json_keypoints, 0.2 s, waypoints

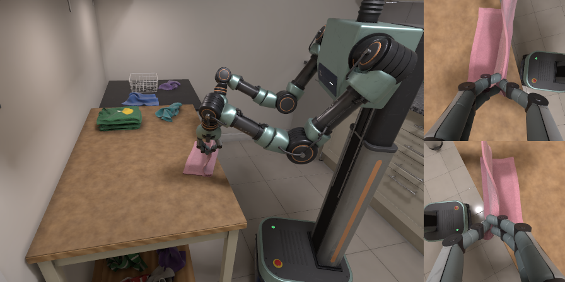R 531 -86 115, 6 46 -89, 100 -7 4, 0, tips 0 -15 145, 12 -5 143, -12 0 146. L 540 123 115, 8 -38 -92, -100 -7 -6, 0, tips 0 16 145, 12 4 145, -12 4 144. Base. Camera 451 944 632, 7 -86 -50, -99 -12 5
{"right": {"points": [523.9, -140.8, 221.1, 521.5, -85.1, 114.4, 541.4, -86.4, 115.1], "thumb": [0.0, -14.8, 145.2], "index": [11.5, -5.5, 143.0], "middle": [-11.5, 0.0, 146.2]}, "left": {"points": [530.3, 168.6, 225.4, 530.4, 122.5, 114.2, 550.3, 123.9, 115.4], "thumb": [0.0, 16.2, 144.5], "index": [11.5, 3.8, 145.3], "middle": [-11.5, 3.7, 144.4]}, "base": [0.0, 0.0, 0.000]}

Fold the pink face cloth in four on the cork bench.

{"right": {"points": [561.1, -130.1, 210.9, 557.1, -86.0, 98.9, 576.9, -88.2, 99.1], "thumb": [0.0, -3.2, 140.1], "index": [11.5, -6.7, 141.6], "middle": [-11.5, -9.8, 141.1]}, "left": {"points": [563.4, 161.2, 211.4, 564.3, 121.5, 97.7, 584.1, 123.9, 98.8], "thumb": [0.0, 6.9, 141.2], "index": [11.5, 9.9, 142.1], "middle": [-11.5, 8.8, 142.1]}, "base": [-0.3, 0.0, 0.000]}
